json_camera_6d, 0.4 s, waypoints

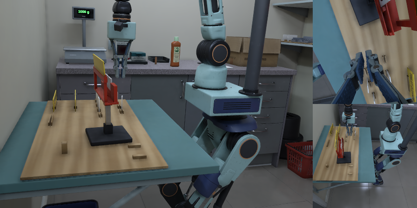R -134 -117 1076, -6 96 26, -96 1 -27, 8. Base. Camera 380, 5 -97 -26
{"arm": {"position": [-0.134, -0.117, 1.076], "rotation": [0.259, 0.265, -0.929, -0.964, 0.013, -0.265], "gripper": 0.008}, "base": [0.000, 0.000, 0.000]}

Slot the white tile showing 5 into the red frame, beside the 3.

{"arm": {"position": [-0.107, -0.093, 1.218], "rotation": [0.150, 0.260, -0.954, -0.988, 0.000, -0.156], "gripper": 0.009}, "base": [0.000, 0.000, 0.000]}
